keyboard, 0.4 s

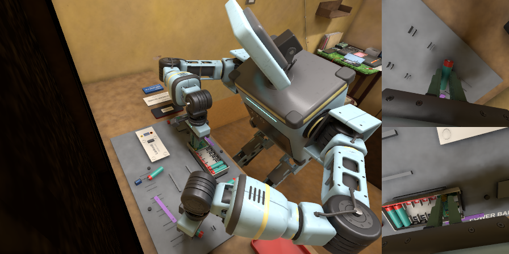R 47 614 565, 0 100 0, -51 0 86, 12. L 39 636 244, -1 100 -1, -53 -1 -85, 17. Base. Camera 1483, 3 68 73, 100 -5 0

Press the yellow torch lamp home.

R> a3 f10 w5 L> x17
